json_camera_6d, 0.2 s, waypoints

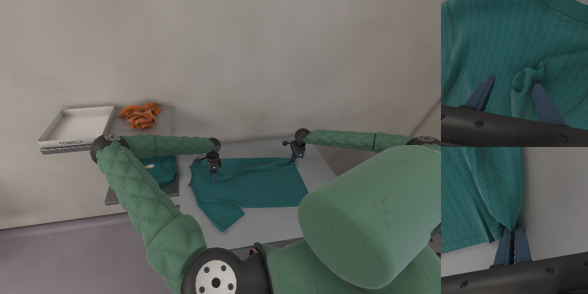R 471 82 1320, -2 71 71, -5 -71 71, 4. L -42 174 1171, 0 87 50, -13 -49 86, 60. Base. Camera 966, 2 -74 -67
{"right": {"position": [0.471, 0.082, 1.320], "rotation": [-0.998, 0.021, -0.051, -0.051, -0.707, 0.705], "gripper": 0.004}, "left": {"position": [-0.042, 0.174, 1.171], "rotation": [-0.992, 0.063, -0.110, -0.127, -0.494, 0.860], "gripper": 0.060}, "base": [0.000, 0.000, 0.000]}

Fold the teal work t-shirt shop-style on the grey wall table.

{"right": {"position": [0.471, 0.075, 1.313], "rotation": [-0.999, 0.025, -0.047, -0.052, -0.695, 0.718], "gripper": 0.000}, "left": {"position": [-0.042, 0.168, 1.165], "rotation": [-0.992, 0.063, -0.110, -0.127, -0.496, 0.859], "gripper": 0.060}, "base": [0.000, 0.000, 0.000]}
